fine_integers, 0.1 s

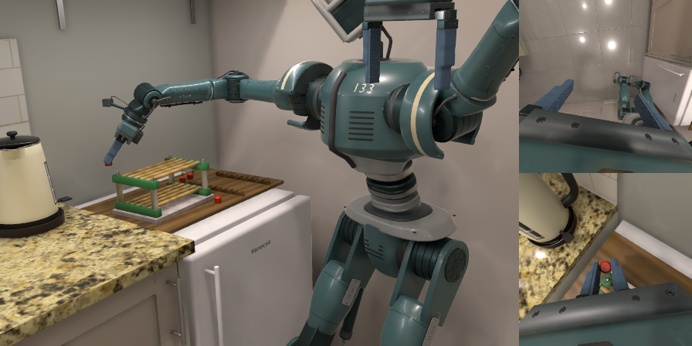R 489 -570 176, 54 -23 -81, -39 -92 1, 20. L 389 412 454, 0 0 -100, 0 -100 0, 110. Base. Camera 960 920 535, -53 -81 -27, -83 56 -4
48945,-57003,17570,28117,-5633,9214,2019,38859,41212,45361,31414,6,-5,11000,0,0,0

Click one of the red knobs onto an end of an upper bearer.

47248,-55705,17166,28190,-5624,9164,948,38851,41206,45387,31413,5,2,11000,-3,5,0
